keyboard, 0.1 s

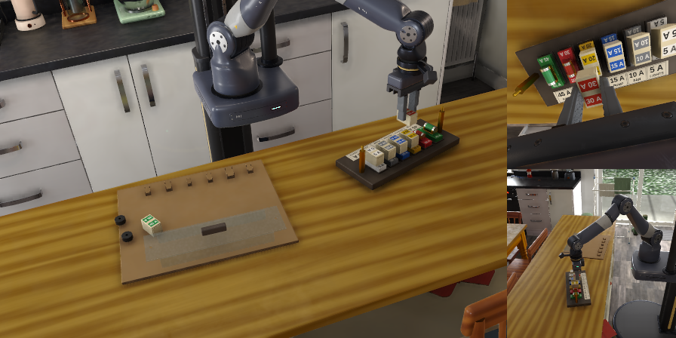R 330 704 1175, 0 100 -1, -84 -1 -55, 25. Base. Camera 823, -5 58 81, 100 9 0

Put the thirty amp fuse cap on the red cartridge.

> d12 f5 w2 x25
